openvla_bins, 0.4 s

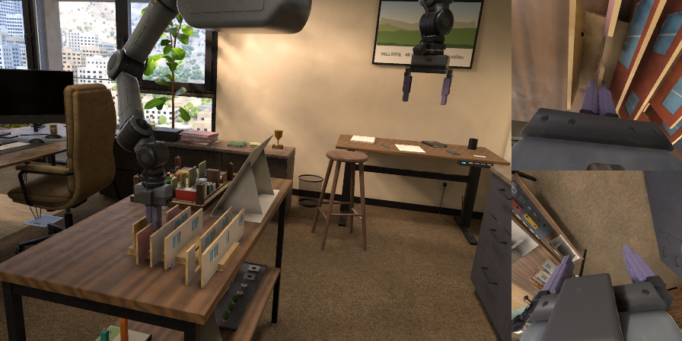R 489 -208 1154, -5 97 25, 83 18 -53, 94. L -295 159 1154, -5 97 25, 97 11 -23, 6. Base. Camera 544, 5 -97 -25

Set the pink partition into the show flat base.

128 128 128 128 128 128 255 129 119 126 128 128 128 0 128 128 128
